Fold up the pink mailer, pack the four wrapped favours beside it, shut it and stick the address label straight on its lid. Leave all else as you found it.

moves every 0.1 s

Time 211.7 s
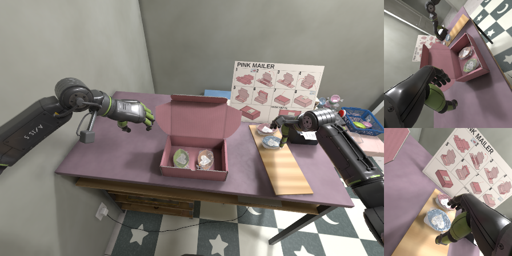C546 R595633372499600503500497600087t515496624i521598626m504597626r487598622l473598606e609597273 L454603352492594533403499477049t515486624i521421626m504421625r487420622l472418609e387577282 E503546

R500502501
hold
R501509504
R500520506
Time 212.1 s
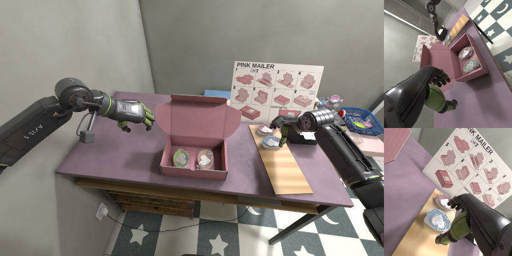C545 R595633372500600504500496600087t515496624i521598626m504597626r487598622l473598606e609597274 L454603352492594533403499477049t515486624i521421626m504421625r487420622l472418609e387577283 E503546

R499528506499500500500
R500531504
R501529502
R501524501
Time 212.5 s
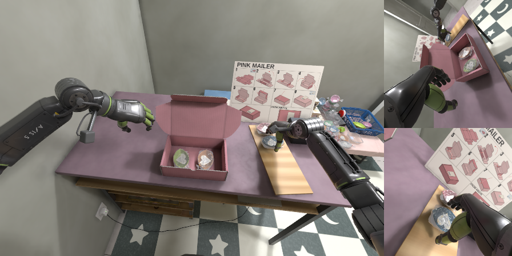C545 R594644375500600505500495600087t515496624i521598626m504597626r487598622l473598606e605600275 L454603352492594533403499477049t515486624i521421626m504421625r487420622l472418609e387577283 E503546

R502523499i500499500
hold
R502522500
R502521500i500497500
